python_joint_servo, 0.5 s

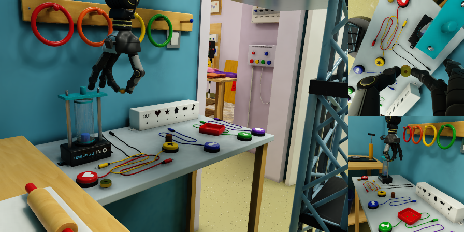R joints 16 65 48 124 90 -42 -105, 526 214 224, 2 0 -100, 92 39 2, 22, tips 0 -25 175, 30 98 175, 0 21 177, -30 95 176. Torso joints 774. Camera -216 812 370, 63 -73 -25, -75 -66 3
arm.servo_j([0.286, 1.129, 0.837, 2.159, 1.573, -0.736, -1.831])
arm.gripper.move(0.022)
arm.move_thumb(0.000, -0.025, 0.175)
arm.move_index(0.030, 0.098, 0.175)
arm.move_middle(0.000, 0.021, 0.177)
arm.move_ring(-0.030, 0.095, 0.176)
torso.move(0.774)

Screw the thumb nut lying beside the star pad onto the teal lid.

arm.servo_j([0.211, 1.130, 0.931, 2.050, 1.733, -0.826, -2.251])
arm.gripper.move(0.008)
arm.move_thumb(0.000, -0.012, 0.171)
arm.move_index(0.030, 0.096, 0.176)
arm.move_middle(0.000, 0.001, 0.170)
